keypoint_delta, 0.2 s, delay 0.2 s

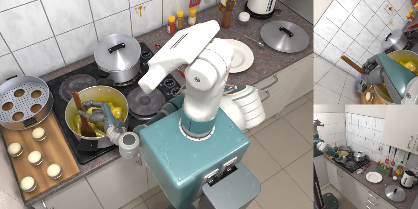R -271 840 564, -99 2 16, 16 0 99, 2, tips 16 38 124, 25 56 125, 3 54 124, -10 43 56, -22 42 51. Base. Camera 1084, 0 82 57, 100 1 0

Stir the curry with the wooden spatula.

R519500513499499491496499482t503530486i497488495m501485491r500500500l500500500 B500500500
